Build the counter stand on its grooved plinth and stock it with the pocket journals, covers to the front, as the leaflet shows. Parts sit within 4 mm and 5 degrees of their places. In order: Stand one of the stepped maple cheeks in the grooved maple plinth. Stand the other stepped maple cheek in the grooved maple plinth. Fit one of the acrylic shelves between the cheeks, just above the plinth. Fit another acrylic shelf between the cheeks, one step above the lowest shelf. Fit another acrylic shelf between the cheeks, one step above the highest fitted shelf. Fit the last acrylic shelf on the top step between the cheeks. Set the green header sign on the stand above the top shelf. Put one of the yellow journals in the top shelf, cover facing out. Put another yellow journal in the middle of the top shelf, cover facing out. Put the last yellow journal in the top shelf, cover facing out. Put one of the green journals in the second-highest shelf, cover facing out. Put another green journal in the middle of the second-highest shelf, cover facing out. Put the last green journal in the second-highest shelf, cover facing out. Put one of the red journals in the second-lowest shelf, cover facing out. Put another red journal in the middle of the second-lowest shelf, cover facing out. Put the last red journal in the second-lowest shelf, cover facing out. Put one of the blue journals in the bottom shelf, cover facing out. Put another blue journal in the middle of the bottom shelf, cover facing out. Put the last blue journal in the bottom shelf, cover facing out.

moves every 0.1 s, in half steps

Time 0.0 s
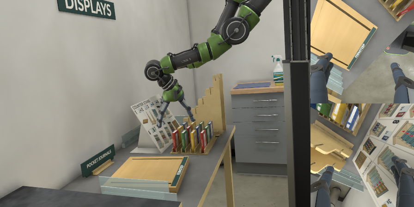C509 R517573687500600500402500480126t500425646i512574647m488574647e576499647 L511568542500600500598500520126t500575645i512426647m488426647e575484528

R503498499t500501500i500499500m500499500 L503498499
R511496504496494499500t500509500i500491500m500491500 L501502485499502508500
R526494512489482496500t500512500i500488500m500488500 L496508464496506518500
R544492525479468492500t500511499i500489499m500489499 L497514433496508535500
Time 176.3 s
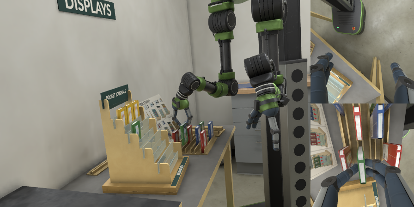C509 R523589609504600499592496462010t500486645i512512646m488512646e596555662 L580575485495597526519526405126t500575645i512426647m488426647e618555554

R475412412
R472414396505496504500
R470416384505496504500
R469418382505494504500
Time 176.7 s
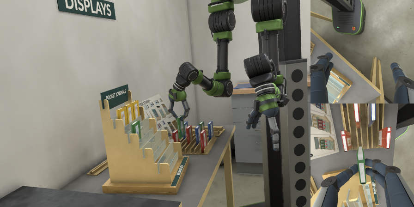C509 R518576594502600502593499463010t500486645i512512646m488512646e585553648 L580575485495597526519526405126t500575645i512426647m488426647e618555554

R465420381505494504500
R463422382506492502500
R456422382507492505500
R451424384509494505500
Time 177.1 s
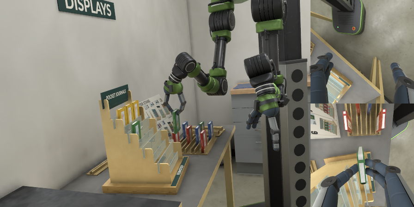C509 R513565578501600505594501466010t500486645i512512646m488512646e574546630 L580575485495597526519526405126t500575645i512426647m488426647e618555554

R444426386511496506500
R437430389510496508500
R430436391508496512500
R422444394507496515500
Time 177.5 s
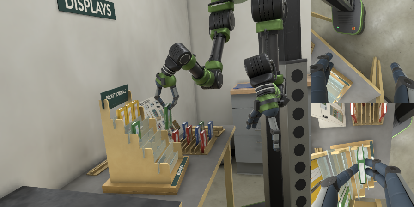C509 R504554559497599511595506469010t500486645i512512646m488512646e564534612 L580575484495597526519526405126t500575645i512426647m488426647e618555554

R415454400506496519500
R412466410502494522500
R421484432501494522500
R435498457500494517500
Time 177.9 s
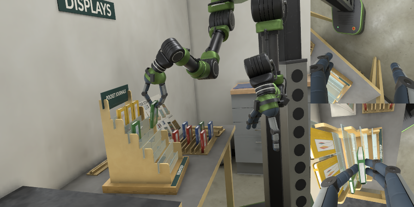C509 R489547542486598514595517472010t500486645i512512646m488512646e557519600 L580575484495597526519526405126t500575645i512426647m488426647e618555555

R456506480
hold
R492502499499500504500
hold
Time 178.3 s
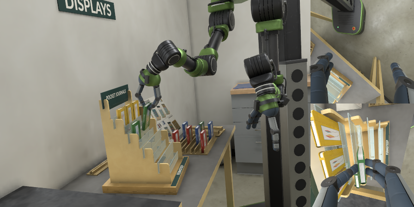C509 R483548539482597514594521474010t500486645i512512646m488512646e555516598 L580575485495597526519526405126t500575645i512426647m488426647e618555555

hold
R503498503
R500500504
R490514509499498502500
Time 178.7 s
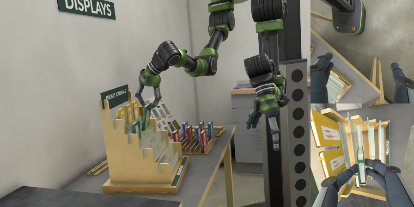C509 R483548539481597514594522473010t500486645i512512646m488512646e556516598 L580575484495597526519526405126t500575645i512426647m488426647e618555555

R480530514501498503500
R480542514
R486542510
R493532506
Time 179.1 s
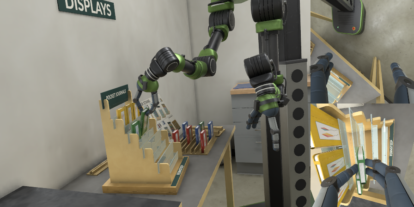C509 R480554540480597515594523474010t500486645i512512646m488512646e555517599 L580575485495597526519526405126t500575645i512426647m488426647e618555555

R499522502
R501510498499500502500
R500506496
R500508500495498502500
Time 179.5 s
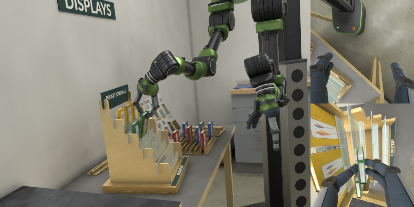C509 R479557540480597515594524474010t500486645i512512646m488512646e555517599 L580575485495597526519526405126t500575645i512426647m488426647e618555555

R500510506493498502500
R496512518489498502500
R488512526487498501500
R483514523
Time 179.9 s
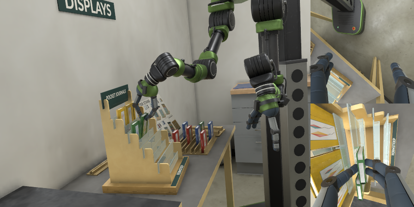C509 R479559541479597510594523474010t500485645i512512646m488512646e555521602 L580575484495597526519526405126t500575645i512426647m488426647e618555555

R480516518
R483516511
R491516507
R497510503
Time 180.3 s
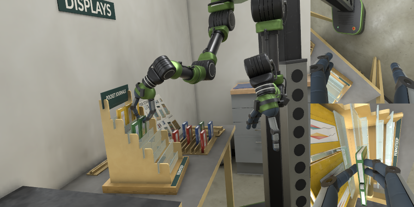C509 R476562543479597507594522474010t500485645i512511645m488511646e554522604 L580575485495597526519526405126t500575645i512426647m488426647e618555554

hold
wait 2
Rt500508497i500496499m500495499
R501496503t500503499i500499500m500498500
R501494503t500499500i500501500m500501500
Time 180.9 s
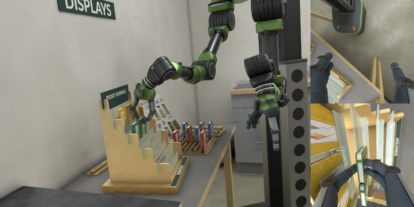C509 R476562543479597507594522474011t500484645i512512646m488512646e554522604 L580575485495597526519526405126t500575645i512426647m488426647e618555554

R501490503t500498500i500502500m500502500
R504474501t500497500i500503500m500503500
R511456506t500496500i500504500m500504500
R530448524t500493500i500509500m500509500
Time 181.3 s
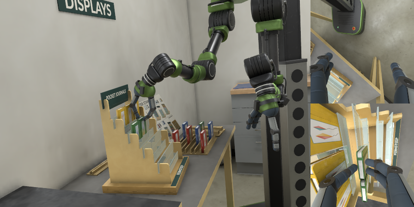C509 R476559543479597507594523474017t500481646i512515646m488515646e554522604 L580575485495597526519526405126t500575645i512426647m488426647e618555554

R550452548
R572470576502502501500i500506501m500506500
R585488593m500503500
R593502605504502500500
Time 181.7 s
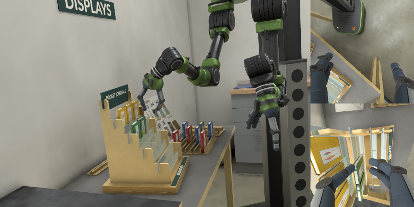C509 R487554554478597507594523474031t500475646i512523647m488523646e561531611 L580575485495597526519526405126t500575645i512426647m488426647e618555554

R596512610i500501500m500501500
R595518612503502497500
R592524613
R590528614500504496500
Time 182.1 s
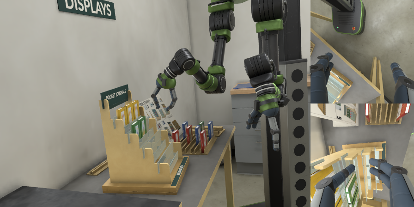C509 R501556571479597508594523473032t500475646i512524647m488524646e571543624 L580575485495597526519526405126t500575645i512426647m488426647e618555554

R587532615
R585536617496504492500
R580540619495504490500
R575540620494504487500
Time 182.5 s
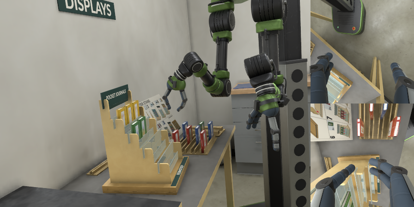C509 R514562589483598506594519471032t500475646i512524647m488524646e582551641 L580575485495597526519526405126t500575645i512426647m488426647e618555554

R574538621494506487500
R574536621495506485500
R575536620495508485500
R576540618497506486500
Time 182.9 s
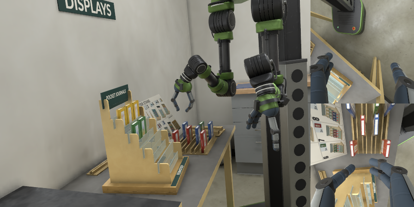C509 R526568608490599504594510467032t500475646i512524647m488524646e593555658 L580575485495597526519526405126t500575645i512426647m488426647e618555554

R577542616496506488500
R577548616496506488500
R575550613495506490500
R576556611495504490500
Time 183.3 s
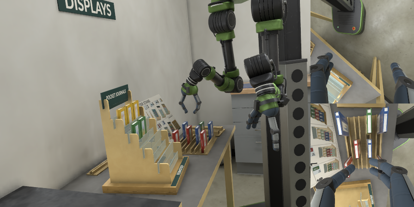C509 R537576626497600501593504464032t500475646i512524647m488524646e609553675 L580575485495597526519526405126t500575645i512426647m488426647e618555554

R575558609495504490500
R573564604497504490500
R567566595496504492500
R553562575496504494500
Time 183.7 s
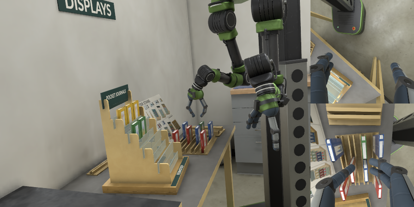C509 R548586642502600499593498462032t500475646i512524647m488524646e628545688 L580575485495597526519526405126t500575645i512426647m488426647e618555554

R538554553498502495500
R522536532
hold
hold
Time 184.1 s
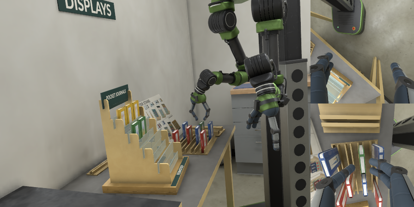C509 R552592647504600498592496462032t500475646i512524647m488524646e637541690 L580575485495597526519526405126t500575645i512426647m488426647e618555554

hold
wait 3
R500500500
R499500497
hold
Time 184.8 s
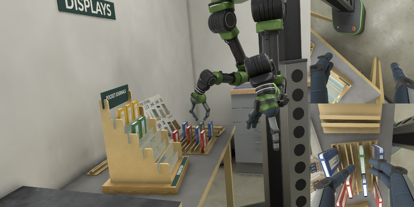C509 R552592647504600498592496462032t500475646i512524647m488524646e637541690 L580575485495597526519526405126t500575645i512426647m488426647e618555554

hold
hold
hold
R502518501t500505500i500495500m500496500
R504534501
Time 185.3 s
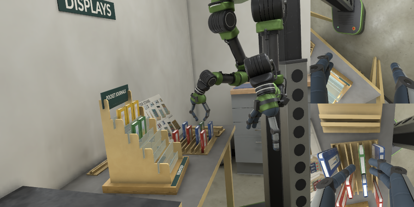C509 R552593647504600498592496462027t500477646i512521647m488522646e637541690 L580575485495597526519526405126t500575645i512426647m488426647e618555554

R504546501t500505500i500495500m500496500
R502544501498500499500t500505500i500495500m500496500
R502530501t500505500i500495500m500496500
Rt500505500i500495500m500496500
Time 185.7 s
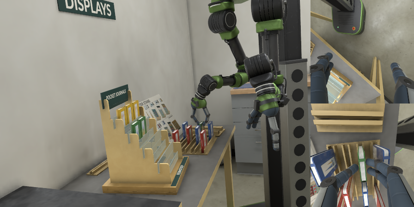C509 R552600647504600498592496462016t500484646i512516647m488517646e637541690 L580575485495597525519526405126t500575645i512426647m488426647e618555554

R502506501t500505500i500495500m500496500
Rt500505500i500495500m500496500
Rt500500499i500500499m500496500
Rt500502499i500498499m500499500
Rt500506498i500495498m500497499
R499498502t500511496i500492497m500495497
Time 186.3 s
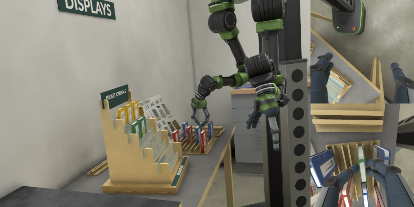C509 R552600647504600498592495462010t500486645i512514647m488514647e638540690 L580575485495597526519526405126t500575645i512426647m488426647e618555554

R499480502t500512495i500490497m500493497
R500458500
R500436500504500500500
R500422500508500501500t500510496m500492497
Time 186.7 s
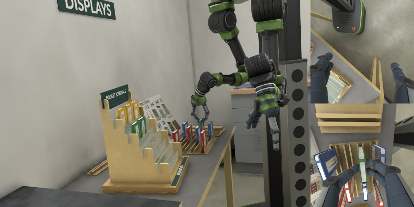C509 R552595647504600498592496462009t500487645i512514647m488514646e637541690 L580575485495597526519526405126t500575645i512426647m488426647e618555554

R491412497521496501500i500490496
R480406490532494501500
R463398478542490503500
R451394465546490502500
